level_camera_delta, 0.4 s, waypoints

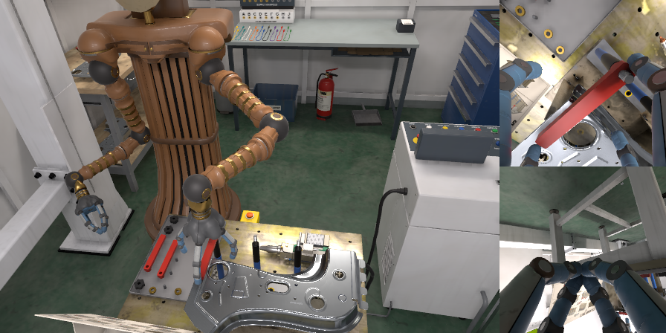R -767 1239 1143, 51 58 -64, 74 -67 -2, 6, tips 0 -14 178, 11 -2 179, 1 11 178, -11 -1 179. L -190 952 765, -1 100 1, 20 -1 98, 189, tips 0 94 184, 84 -4 182, 0 -114 174, -81 0 182. Base. Camera 1233, -3 62 79, 100 5 0

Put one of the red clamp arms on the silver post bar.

R500500500500500500494t500502499i496499498m500496498r504501498 L500501499499500500507t500520493i500503499m500500501r497500498 B500500500
